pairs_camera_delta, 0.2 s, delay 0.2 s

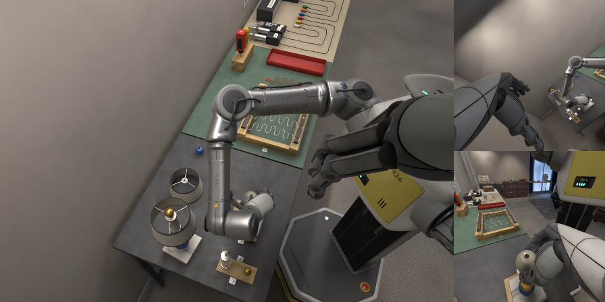R 85 162 1028, -23 9 97, 89 -37 25, 44, tips 13 20 134, 26 79 135, 7 80 135, -12 46 60. L 152 39 276, 1 58 81, 89 37 -28, 104, tips 9 10 133, 25 -112 135, 6 -113 135, -11 -113 131. Base. Camera 1915, -1 -58 -82

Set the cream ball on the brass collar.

R: position x=+0 y=+21 z=+29 rotation rx=-0.2 ry=-0.1 rz=+0.0 grip=-15 thumb thumb_x=+3 thumb_y=+22 thumb_z=-4 index index_x=-1 index_y=-10 index_z=-2 middle middle_x=+0 middle_y=-11 middle_z=-3 ring ring_x=+0 ring_y=+0 ring_z=+0 | L: position x=+0 y=+0 z=+0 rotation rx=-0.1 ry=+0.0 rz=+0.0 | base forward=+0 left=+0 turn_left=+0.0
